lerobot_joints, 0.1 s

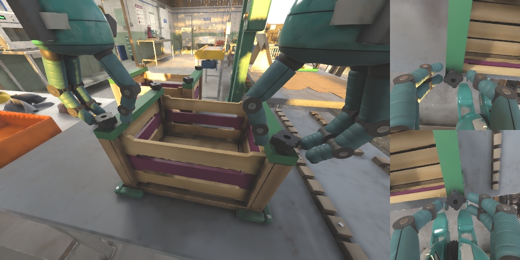R joints 87 48 -69 126 -93 91 12, 335 -76 192, 0 1 -100, -12 -99 -1, 39, tips 0 -29 145, 12 28 146, -12 27 147. L joints 96 72 -85 130 -88 76 -11, 355 190 191, 0 0 -100, 2 -100 0, 40, tips 0 29 145, 12 -28 147, -12 -28 146. Torso joints 471. Base. Head 10 36. Camera 194 15 297, 79 14 -59, 18 -98 0
{"right_j1.pos": 86.8, "right_j2.pos": 48.4, "right_j3.pos": -68.8, "right_j4.pos": 125.6, "right_j5.pos": -93.4, "right_j6.pos": 91.0, "right_j7.pos": 11.5, "right_grip.pos": 31, "right_thumb_x.pos": 0.0, "right_thumb_y.pos": -28.8, "right_thumb_z.pos": 145.5, "right_index_x.pos": 11.5, "right_index_y.pos": 28.0, "right_index_z.pos": 146.5, "right_middle_x.pos": -11.5, "right_middle_y.pos": 27.4, "right_middle_z.pos": 146.8, "left_j1.pos": 96.0, "left_j2.pos": 72.1, "left_j3.pos": -85.5, "left_j4.pos": 129.7, "left_j5.pos": -88.4, "left_j6.pos": 75.9, "left_j7.pos": -10.9, "left_grip.pos": 31, "left_thumb_x.pos": 0.0, "left_thumb_y.pos": 28.6, "left_thumb_z.pos": 145.4, "left_index_x.pos": 11.5, "left_index_y.pos": -27.9, "left_index_z.pos": 146.6, "left_middle_x.pos": -11.5, "left_middle_y.pos": -28.4, "left_middle_z.pos": 146.4, "t1.pos": 471.2, "forward.pos": 0.0, "left.pos": 0.0, "turn_left.pos": 0.0, "pan.pos": 10.3, "tilt.pos": 36.3}

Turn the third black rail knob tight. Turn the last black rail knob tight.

{"right_j1.pos": 87.4, "right_j2.pos": 49.3, "right_j3.pos": -68.8, "right_j4.pos": 126.1, "right_j5.pos": -92.8, "right_j6.pos": 90.8, "right_j7.pos": -17.1, "right_grip.pos": 32, "right_thumb_x.pos": 0.0, "right_thumb_y.pos": -28.8, "right_thumb_z.pos": 145.5, "right_index_x.pos": 11.5, "right_index_y.pos": 28.3, "right_index_z.pos": 146.9, "right_middle_x.pos": -11.5, "right_middle_y.pos": 27.3, "right_middle_z.pos": 146.5, "left_j1.pos": 97.6, "left_j2.pos": 73.3, "left_j3.pos": -86.7, "left_j4.pos": 130.3, "left_j5.pos": -88.0, "left_j6.pos": 74.9, "left_j7.pos": 17.1, "left_grip.pos": 31, "left_thumb_x.pos": 0.0, "left_thumb_y.pos": 28.9, "left_thumb_z.pos": 145.7, "left_index_x.pos": 11.5, "left_index_y.pos": -27.8, "left_index_z.pos": 146.5, "left_middle_x.pos": -11.5, "left_middle_y.pos": -28.5, "left_middle_z.pos": 146.5, "t1.pos": 469.4, "forward.pos": 0.0, "left.pos": 0.0, "turn_left.pos": 0.0, "pan.pos": 10.3, "tilt.pos": 36.3}
